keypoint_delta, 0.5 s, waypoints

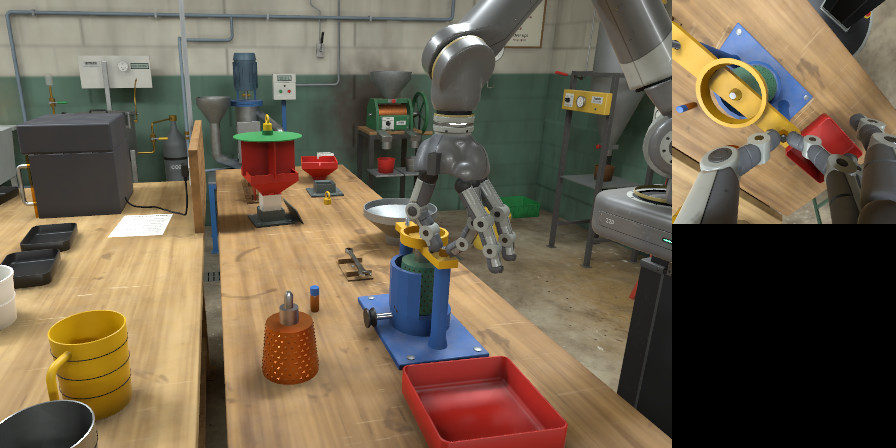R 176 286 801, 0 100 0, 80 0 -61, 7, tips 0 -17 175, 30 94 176, 0 13 178, -30 96 176. Camera 486, 0 30 95, 100 0 0

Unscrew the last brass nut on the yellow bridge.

R501498500490499494509500507t500497500i500500500m500503500r500500500
